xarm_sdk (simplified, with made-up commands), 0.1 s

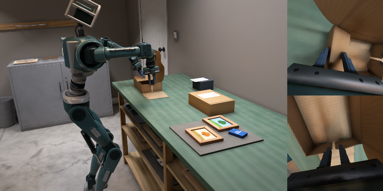R 486 -64 75, 6 0 -100, 100 -7 6, 23. L 496 159 78, 40 -24 -89, -11 -97 21, 42. Base. Camera -167 -1751 560, 31 90 -30, 94 -34 -5
right.set_servo_cartesian([485.5, -64.0, 75.5, 176.8, -0.4, 86.2])
right.set_gripper_position(176)
left.set_servo_cartesian([495.6, 159.0, 77.7, 166.6, -24.4, -1.1])
left.set_gripper_position(326)
base.move(0.0, 0.0, 0.0)

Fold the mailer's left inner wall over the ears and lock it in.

right.set_servo_cartesian([485.4, -66.2, 58.9, 177.8, -0.1, 86.3])
right.set_gripper_position(209)
left.set_servo_cartesian([498.0, 159.4, 74.3, 166.9, -24.1, -1.1])
left.set_gripper_position(324)
